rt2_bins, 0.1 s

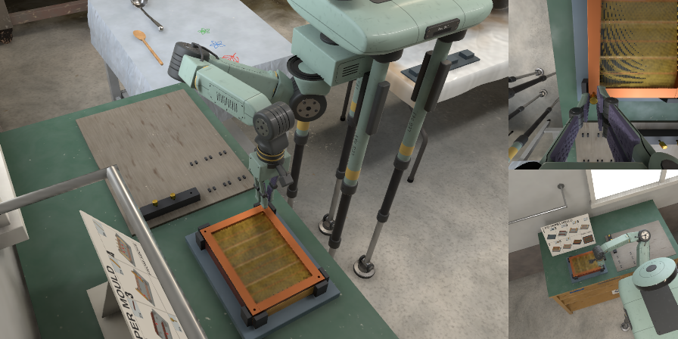R 500 233 102, 1 -1 -100, 100 0 1, 11. Base. Camera 963 899 990, -38 -60 -70, -86 50 4

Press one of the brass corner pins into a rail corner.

0 128 128 124 128 128 128 255 128 128 128
